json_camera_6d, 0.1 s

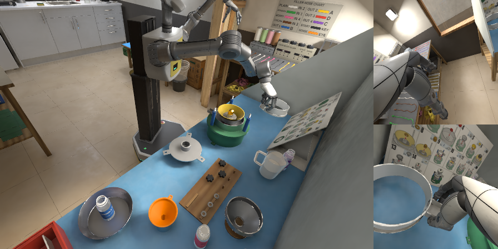R 501 -116 1110, -7 76 65, 39 62 -68, 36, tips 14 24 134, 25 76 135, 7 76 135, -11 46 60. L 359 -835 1432, -7 76 65, -95 -25 19, 104, tips 9 10 133, 25 -112 135, 7 -113 135, -11 -113 131. Base. Camera 1464, 7 -76 -65
{"right": {"position": [0.501, -0.116, 1.110], "rotation": [0.920, -0.201, 0.337, 0.386, 0.618, -0.685], "gripper": 0.036, "thumb": [0.014, 0.024, 0.134], "index": [0.025, 0.076, 0.135], "middle": [0.007, 0.076, 0.135], "ring": [-0.011, 0.046, 0.060]}, "left": {"position": [0.359, -0.835, 1.432], "rotation": [-0.302, 0.601, -0.740, -0.951, -0.247, 0.187], "gripper": 0.104, "thumb": [0.009, 0.010, 0.133], "index": [0.025, -0.112, 0.135], "middle": [0.007, -0.113, 0.135], "ring": [-0.011, -0.113, 0.131]}, "base": [0.000, 0.000, 0.000]}

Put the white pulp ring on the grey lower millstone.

{"right": {"position": [0.501, -0.117, 1.110], "rotation": [0.920, -0.203, 0.336, 0.386, 0.618, -0.685], "gripper": 0.021, "thumb": [0.017, 0.056, 0.124], "index": [0.024, 0.060, 0.131], "middle": [0.006, 0.062, 0.130], "ring": [-0.011, 0.046, 0.060]}, "left": {"position": [0.359, -0.835, 1.432], "rotation": [-0.302, 0.601, -0.741, -0.951, -0.247, 0.187], "gripper": 0.104, "thumb": [0.009, 0.010, 0.133], "index": [0.025, -0.112, 0.135], "middle": [0.007, -0.113, 0.135], "ring": [-0.011, -0.113, 0.131]}, "base": [0.000, 0.000, 0.000]}
